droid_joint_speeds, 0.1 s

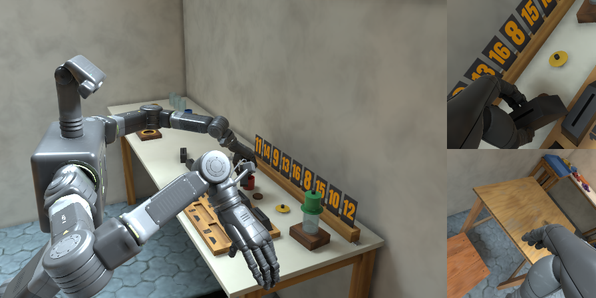R joints 124 81 -97 107 -116 102 -107, 426 -504 290, 1 1 -100, 57 -82 0, 96, tips 15 -12 123, 21 106 124, 4 106 125, -13 107 122, -28 104 102. L joints 84 51 -83 88 65 -57 32, 603 269 109, 0 0 -100, -98 18 0, 27, tips 14 -24 124, 24 -65 126, 6 -66 125, -10 -42 56, -22 -42 51. Torso joints 267. Base. Camera 237 -1158 850, 18 90 -40, 98 -19 -1

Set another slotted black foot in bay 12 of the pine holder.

[0.00, 0.00, 0.00, 0.00, 0.00, 0.00, 0.00, 0.00, 0.000, 0.000, 0.000, 0.000, 0.000, 0.000, 0.000, 0.000, 0.000, 0.000, 0.000, 0.000, 0.000, 0.000, 0.000, -0.01, 0.05, -0.01, 0.46, -0.32, -0.24, 0.62, 0.88, 0.000, 0.000, 0.000, 0.000, 0.000, 0.000, 0.000, 0.000, 0.000, 0.000, 0.000, 0.000, 0.000, 0.000, 0.000, 0.000, 0.000, 0.000, 0.00]
